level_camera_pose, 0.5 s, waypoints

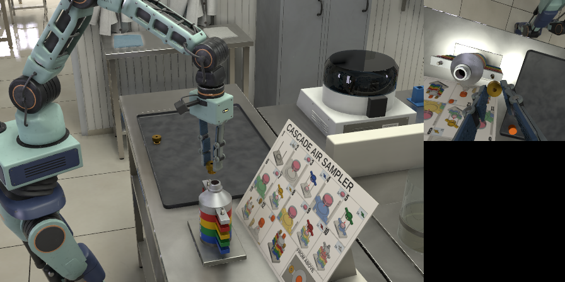R -10 707 1235, 0 100 1, -70 -1 71, 29. Base. Camera 910, -1 47 88, 100 1 0
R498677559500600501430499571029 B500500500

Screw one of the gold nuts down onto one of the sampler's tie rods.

R496680556500600501430499571019
